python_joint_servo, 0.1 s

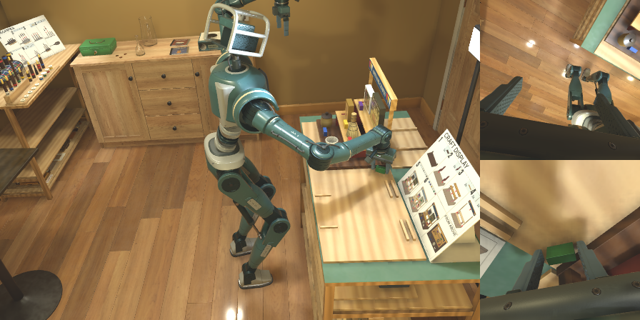R joints 62 55 -66 78 -101 75 157, 547 -354 858, 17 15 -97, -67 74 0, 51. L joints -2 133 32 96 138 -106 27, 332 334 1273, 0 0 -100, 0 -100 0, 110. Torso joints 390. Base. Camera -252 -1645 2014, 12 80 -59, 97 -21 -9
right.servo_j([1.079, 0.954, -1.151, 1.363, -1.759, 1.312, 2.745])
right.gripper.move(0.051)
left.servo_j([-0.028, 2.315, 0.550, 1.680, 2.408, -1.859, 0.468])
left.gripper.move(0.110)
torso.move(0.390)
base.move(0.000, 0.000, 0.000)

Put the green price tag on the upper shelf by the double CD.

right.servo_j([1.071, 0.947, -1.153, 1.354, -1.764, 1.300, 2.742])
